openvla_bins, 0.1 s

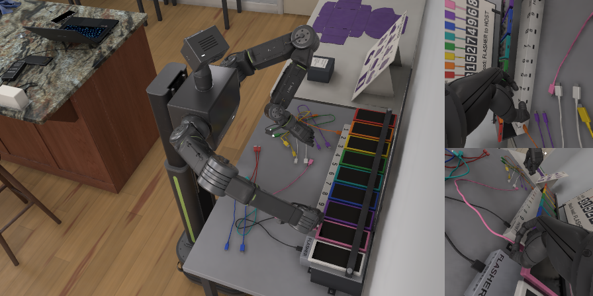R 299 270 1473, 18 71 68, 40 -69 61, 0, tips 18 30 91, 19 43 92, 6 36 59, -8 34 52, -18 34 47. L 342 -24 1739, 51 32 79, -61 -51 60, 15, tips 14 -20 91, 14 -59 91, 5 -36 63, -8 -33 56, -18 -33 50. Base. Camera 1370, -11 -69 -71

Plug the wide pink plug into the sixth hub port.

128 128 128 128 128 128 1 128 129 127 128 127 127 128 129 127 128 128 128 128 128 128 128 128 128 128 128 128 48 128 128 128 128 128 128 128 128 128 128 128 128 128 128 128 128 128 128
